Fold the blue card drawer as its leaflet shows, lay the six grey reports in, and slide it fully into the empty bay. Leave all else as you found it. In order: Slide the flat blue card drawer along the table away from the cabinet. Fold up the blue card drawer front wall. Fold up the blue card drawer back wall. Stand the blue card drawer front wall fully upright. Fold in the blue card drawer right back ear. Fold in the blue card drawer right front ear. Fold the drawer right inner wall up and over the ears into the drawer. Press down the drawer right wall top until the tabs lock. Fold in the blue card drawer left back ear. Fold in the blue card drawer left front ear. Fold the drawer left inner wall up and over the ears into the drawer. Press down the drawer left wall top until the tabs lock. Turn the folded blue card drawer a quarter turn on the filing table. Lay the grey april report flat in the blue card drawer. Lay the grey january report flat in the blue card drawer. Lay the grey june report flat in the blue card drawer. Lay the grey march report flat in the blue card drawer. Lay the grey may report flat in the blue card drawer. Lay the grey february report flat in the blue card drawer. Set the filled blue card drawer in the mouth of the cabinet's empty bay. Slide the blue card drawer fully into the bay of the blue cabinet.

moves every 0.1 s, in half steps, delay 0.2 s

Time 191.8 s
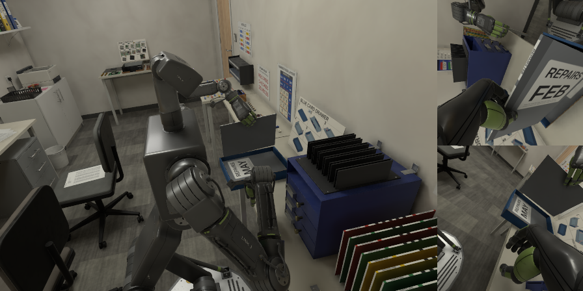C530 R518680442500600500486500599032t515523624i521570626m504571625r487571622l473573609e520665352 L528643541552580530481477595000t516461624i522446625m504447624r488446621l472449609e428603552

L499498494
hold
hold
hold
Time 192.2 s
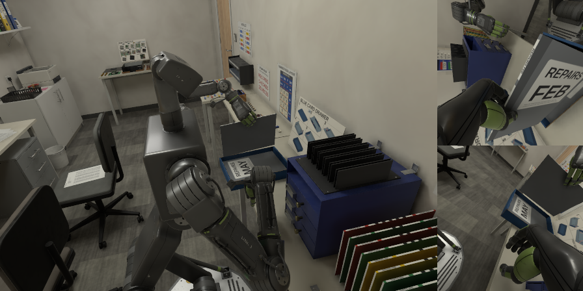C530 R518680442500600500486500599032t515523624i521570626m504571625r487571622l473573609e520665352 L528643541552580530481477595000t516461624i522446625m504446624r488446621l472449609e428602553

L503508502499500504500
L508520506499500507500
L505530504501500506500
L500534500503500502500m500504498
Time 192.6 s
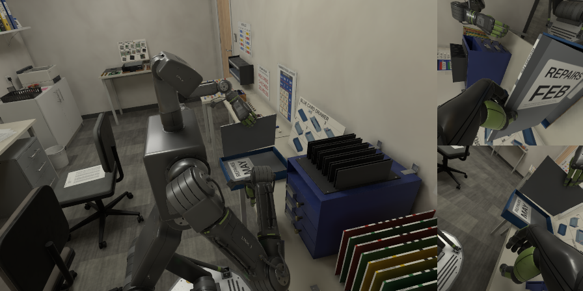C530 R518680442500600500486500599032t515523624i521570626m504571625r487571622l473573609e520665352 L529644541551581530482477595000t516461624i522446625m504446624r488446621l472449609e429602553

L498532503504500501500
L496528505506500499500
L495522506506500499500
L495516506504500501500t499489496i499507497m500503499
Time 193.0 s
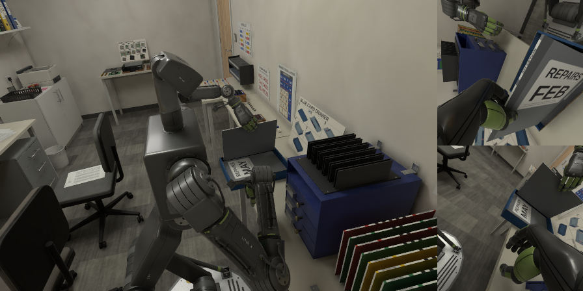C530 R518680442500600500486500599032t515523624i521570626m504571625r487571622l473573609e520665352 L529652543548582531482475595000t516461624i522446625m504446624r488446621l472449609e431602553

L498508503t500496499i500503499m500501500
Lt500501500i500499500m500499500r500499500l500499500
L498500499t500503500i500497500m500497500r500496500l500496500
Lt500505500i500495500m500495500r500494500l500494500
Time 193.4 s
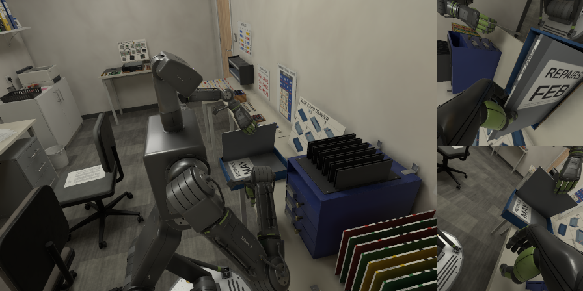C530 R518680442500600500486500599032t515523624i521570626m504571625r487571622l473573609e520665352 L529656544548581533482472594001t515462624i521446625m504446625r488446621l472449609e431602553

Lt500517500i500483500m500486500r500488500l500481500
Lt500514500m500486501
Li500489500m500489501r499489501l500489500
Ll500493500
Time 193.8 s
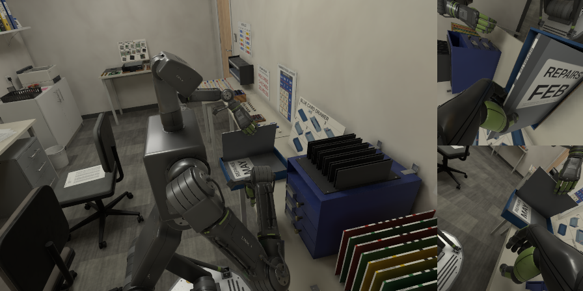C530 R518680442500600500486500599032t515523624i521570626m504571625r487571622l473573609e520665352 L529656545548581533482472594014t516468624i522439626m504440625r488439621l472441609e431602553

Li499500500m500498500
hold
hold
L499496494
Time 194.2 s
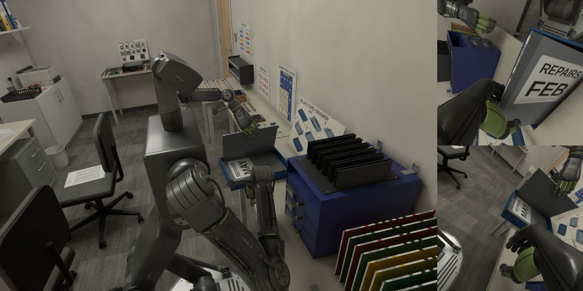C530 R518680442500600500486500599032t515523624i521570626m504571625r487571622l473573609e520665352 L529656545548581533482472594035t516478624i521428626m504429626r487429622l472427609e431602553

L498498483496496495500
L497502468494494488500
L502514451495496491500
L508526441
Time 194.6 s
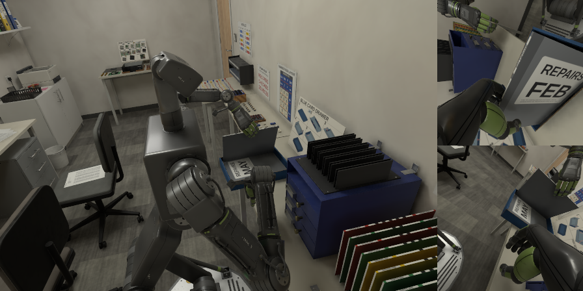C530 R518680442500600500486500599032t515523624i521570626m504571625r487571622l473573609e520665352 L529657542550580533480474594035t515479624i521428626m504428625r487428622l472426609e430602553

L513536434
L515542435
L512550441r501500500
L512556446
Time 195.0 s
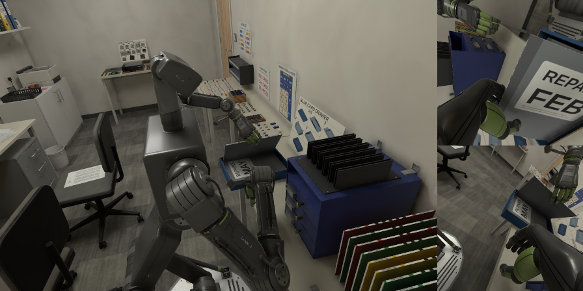C530 R518680442500600500486500599032t515523624i521570626m504571625r487571622l473573609e520665352 L531663530551580532478476595035t515479624i521428626m504428625r487428622l472426609e432602554

L510554452
L509552456r500501499
L509562456
L510572455
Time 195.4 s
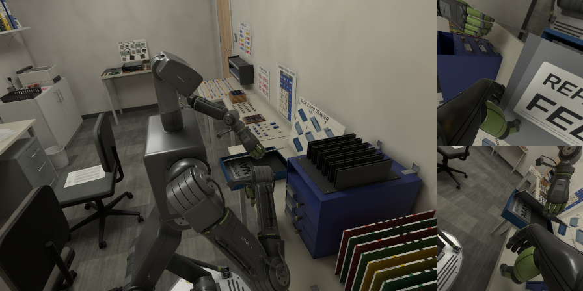C530 R518680442500600500486500599032t515523624i521570626m504571625r487571622l473573609e520665352 L534676519551580532478476595035t515479624i521428626m504428625r488427622l472426609e442603556

L508552461r499501500e552518502
L504526468e536510500
L504508475500498497500e523504500
L501500476t500499500e516506499
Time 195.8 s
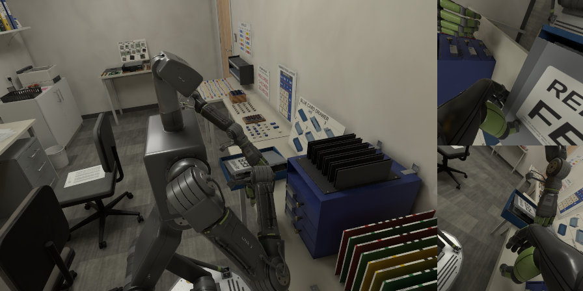C530 R518680442500600500486500599032t515523624i521570626m504571625r487571622l473573609e520665352 L536689510551580532479476595036t515479624i521428626m504428626r487427621l472426609e454608557

L501474483
L499452492499500502500
L496442515492500507500
L491444534484500511500
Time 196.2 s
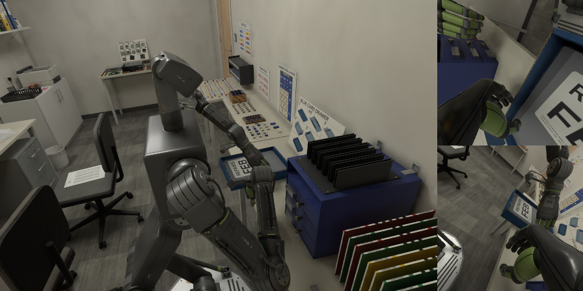C530 R518680442500600500486500599032t515523624i521570626m504571625r487571622l473573609e520665352 L536686506551580532478476595035t515478624i521429626m504428625r487428621l472426609e458608557

L492444547477498513500
L491444551473496515500
L493456535480498510500
L499480512490500503500
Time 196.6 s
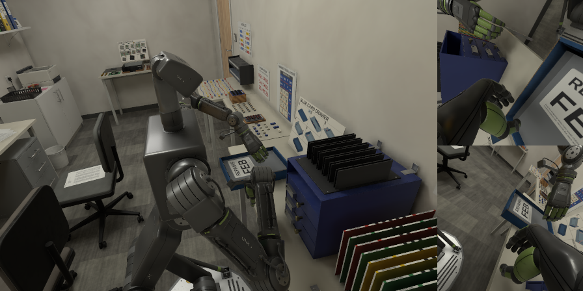C530 R518680442500600500486500599032t515523624i521570626m504571625r487571622l473573609e520665352 L535675514544587522478487597034t515478624i521428626m504428625r487428621l472426609e448604557

hold
hold
L497498498
hold
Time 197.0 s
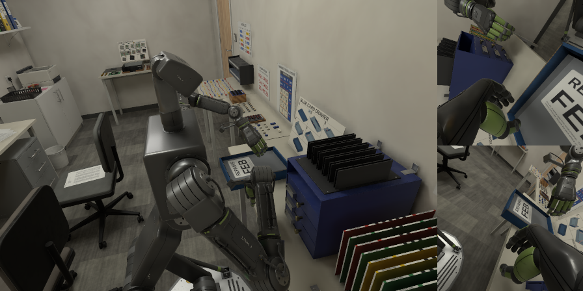C530 R518680442500600500486500599032t515523624i521570626m504571625r487571622l473573609e520665352 L535671517542589516478493597034t515478624i521428626m504428625r487428621l472426609e444603556

R498498509 L495502506500500503500t500499500i500502500m500501500l500501500
R495496546 L491514538495500509500i500501500
R492496582 L488528571492498517500
R494494599 L484534586491498518500
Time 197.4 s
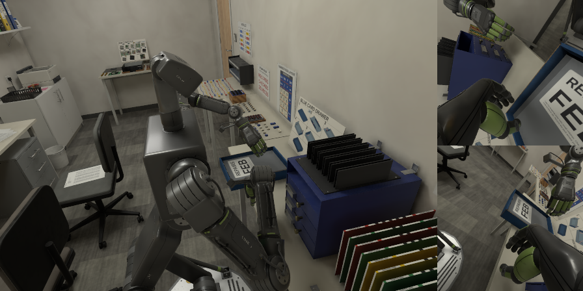C530 R518680444500600500486500599032t515523624i521570626m504571625r487571622l473573609e520665353 L534672519540590515478493597033t515478624i521429626m504429625r487428621l472426609e444603556

R500496598 L485534585491500518500
R509498593 L484534583493500519500
R523500588 L485532582493500519500
R532504586e521466572 L485532582493500519500
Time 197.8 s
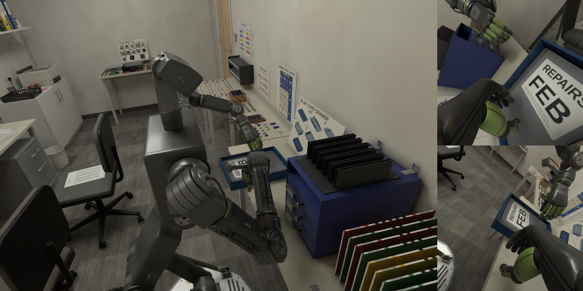C530 R518680466500600499486501599032t515523624i521570626m504571625r487571622l473573609e523665373 L530680538527596509478497597033t515477624i521430626m504429625r487428621l472427609e446604557

R540506586e539444563 L485528575492498517500
R548508582502498494500e550428556 L490516543495498509500
R552512576503494490500e546424551 L497502510500500503500
R558518565505490484500e539424548
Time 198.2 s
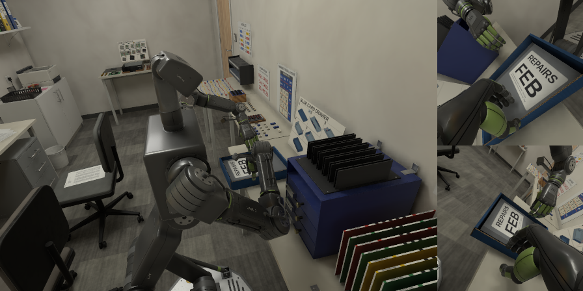C530 R526682486500600499486501599032t515523624i521570626m504571625r487571622l473573609e529657390 L527687555514599502477501597033t515477624i521430626m504429625r487428621l472427609e454606557

R558520550507486478500e529434538 L498496496
R538512527507492485500e514464521
hold
hold
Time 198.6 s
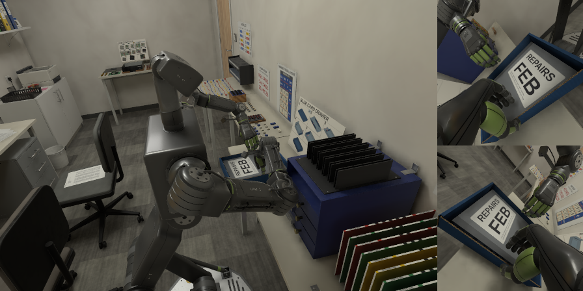C530 R539686499513599502478501597032t515523624i521570626m504571625r487571622l473573609e537641400 L526687555514599503477500597033t515477624i521430626m504429625r487428621l472427609e455606557

R499496494501500498500
hold
R500504497 L498502499
R495526496e500496503 L497524498
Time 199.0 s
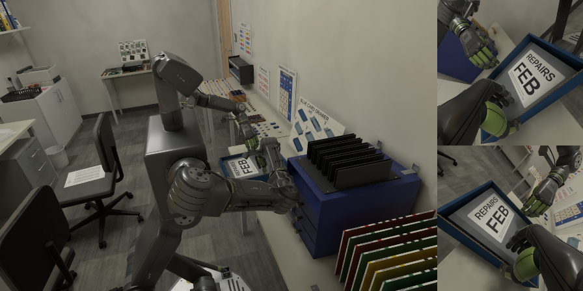C530 R539686499514599503478500597032t515523624i521570626m504571625r487571622l473573609e538640400 L526687555514599503477500597033t515477624i521430626m504429625r487428621l472427609e455606557

R491544495t500505500i500495500m500495500r500495500l500495500e499500502 L495544496500502500500t500496500i500505500m500505500r500505500l500505500
R495540496500502500500e493508502 L495542496
R497530498t500505500i500494500m500495500r500495500l500495500e491512505 L498530496t500496500i500506500m500505500l500505500
R497516498t500504500i500494500m500495500r500495500l500495500 L500514497t500496500i500506500m500505500r500505500l500506500
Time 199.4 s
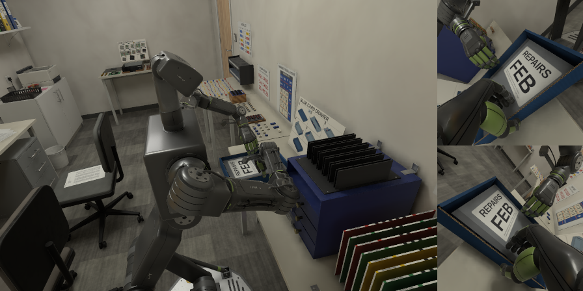C530 R539693499514599503478500597028t515525624i521568626m504568625r487569622l472571609e538640400 L526694555513599503478500598029t515475624i521432626m504432625r487431621l472429609e457607557

Rt500504500i500494500m500495500r500495500l500495500 L498504499t499496500i500506500m500505500l500506500
R498500499t500504500i500494500m500495500r500495500l500495500 L497506500t499496500i500505500m500505500r500505500l500506500
R500500500t500504500i500494500m500495500r500495500l500495500 Lt500496500i501507500m500505500r500505500l500506500
Rt500504500i500494500m500495500r500495500l500495500 Lt500501500i501507499m500505500r500505500l500506500
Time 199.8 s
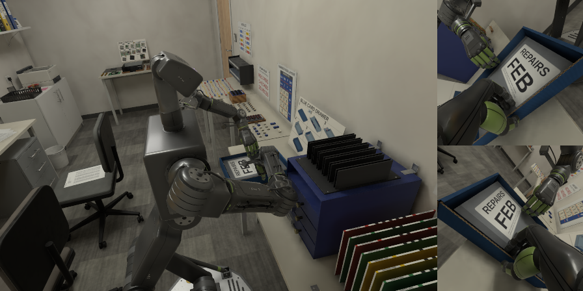C530 R539696499514599503478500598016t515531624i521561626m504562625r487563622l472564609e537642400 L526696555514599502478501598018t515471624i520437626m504438625r487436621l472437609e459609557

Rt500505500i500494500m500495500r500495500l500495500 Li500508499m500505500r500505500l501506500
Rt500505500i500494500m500495500r500495500l500495500 Li500510499m500506500r500505500l501506500
Rt500505500m500495500r500494500l500495500 Lm500506500r500505500
Rt500505500m500495500r500495500l500495500 Lt500497499i500506498m500501499r500507500l500504500
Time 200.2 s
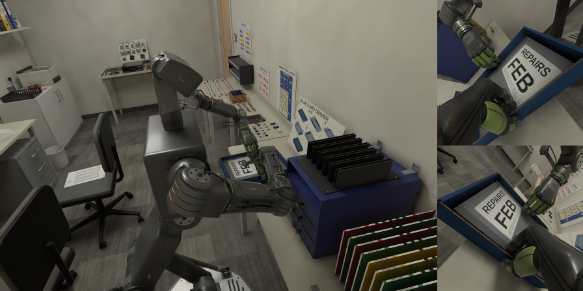C530 R539696499514599503478500598004t515536624i521554626m504556625r487557622l472558609e537642400 L526696554514599502478501598015t515472625i521440627m504444626r487442621l472444610e459609557

Rt501509497i500493497m500499499r500493500l500493500 Lt501486497i499509496m500501498
Rt502523490i499485494m500496497 Lt502474491i499515493m500504497
Rt505535481i498479490m501492495r501494497 Lt504464484i498519491m501508496
Rt505537479i497479490r502492496 Lt505467483i499514492
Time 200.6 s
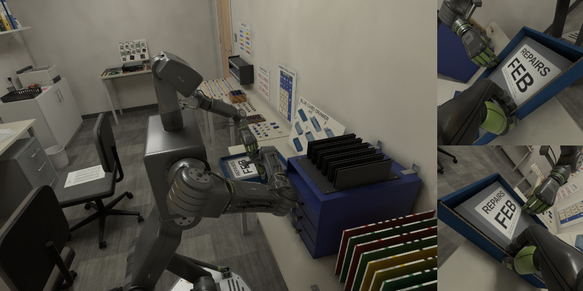C530 R539696499514599503478500598000t515538625i521551626m504552625r487551623l472551609e537642400 L526697555514599502478501598005t515468624i521448625m504447624r487449622l473448610e459609557

Rt505538479i497478489m501492496 Lt505468484i498516492m500506497r501502500l500502500
Rr502493497 Lt504468484i497516492m500507497r501503500
R498494499 L498498493r501506497
R498488499t505537479r501492496 L498492493r501506497
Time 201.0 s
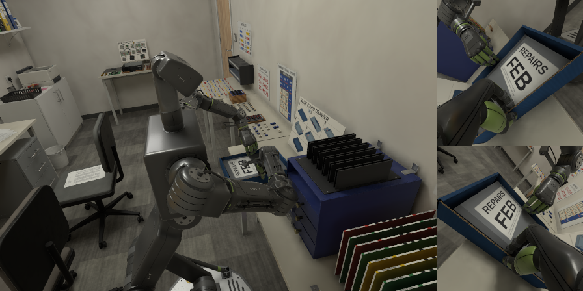C530 R539696499514599503478500598000t516539624i521550626m505551624r487551623l472549609e537642400 L526697556514599503478500598000t515463622i520452623m504451623r487450622l472450610e459609557

R495476496 L496480492
R491458493 L490462490
R481442485e523464493 L482440484
R471426475e531454486 L471424472
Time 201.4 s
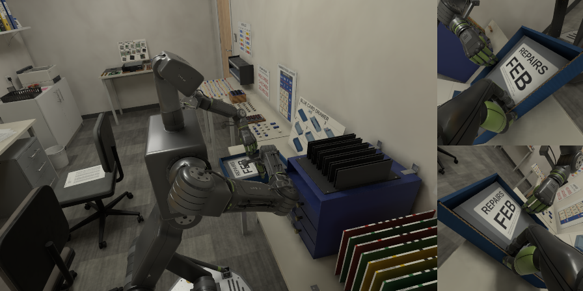C530 R539694499513599502478501598000t515539624i521550626m505551624r486551622l472549609e537641400 L526696555513599503478500598000t515463623i521451624m504451624r487451622l473451610e458609557

R469430471e525464484 L470428470
R481458483e511482493 L482458481
Re500494503
Rr503491496
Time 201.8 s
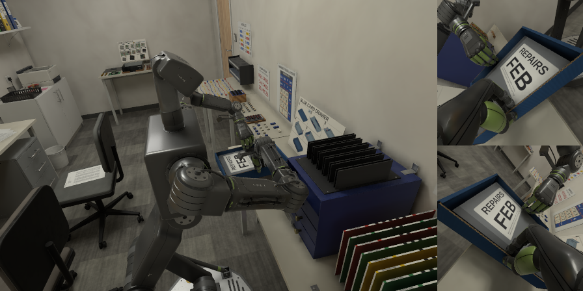C530 R533681494514599503478500598000t515539624i521550626m505551624r486551622l472549609e543634395 L520682550514599503478500598000t515463623i521451624m504451624r487451622l473451610e447604557

hold
hold
hold
R496492495m499493497r501492496 Lt505469484i498518491 B496500500
